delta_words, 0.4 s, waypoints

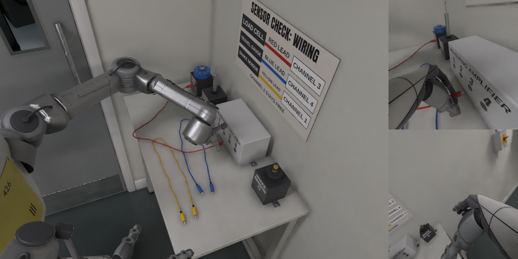R -68 565 238, 41 50 76, 87 5 -50, 104, tips 9 -10 133, 25 112 135, 7 113 135, -11 113 131. L 95 848 747, 48 87 -2, 23 -14 -96, 1, tips 18 -39 122, 19 -63 124, 7 -49 69, -11 -46 61. Camera 894, 0 71 70, 100 0 0

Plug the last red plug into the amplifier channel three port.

R right 1 L right 18 up 1 away 8 ccw 3 tipleft 1 close 1t501490497i502510495m500501500r500501500
